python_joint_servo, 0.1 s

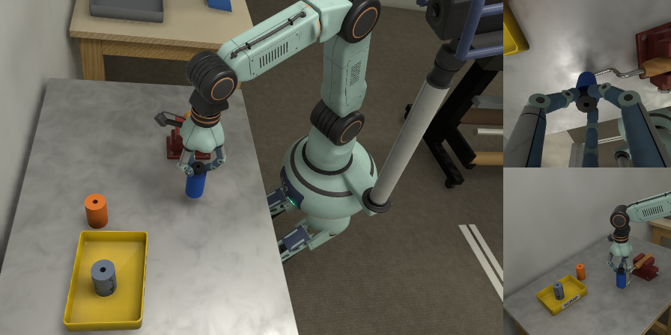R joints -11 4 94 -2 70 166, 433 80 134, 1 1 -100, -90 -43 -1, 26, tips 0 -21 147, 19 -1 144, -13 19 146. Torso joints 148. Base. Camera 706 622 828, -42 -53 -73, -88 42 20
arm.servo_j([-0.192, 0.071, 1.643, -0.036, 1.222, 2.894])
arm.gripper.move(0.026)
arm.move_thumb(0.000, -0.021, 0.147)
arm.move_index(0.019, -0.001, 0.144)
arm.move_middle(-0.013, 0.019, 0.146)
torso.move(0.148)
base.move(0.000, 0.000, 0.000)

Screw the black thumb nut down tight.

arm.servo_j([-0.194, 0.067, 1.647, -0.036, 1.223, 2.870])
arm.gripper.move(0.032)
arm.move_thumb(0.000, -0.025, 0.147)
arm.move_index(0.022, 0.003, 0.144)
arm.move_middle(-0.019, 0.021, 0.146)
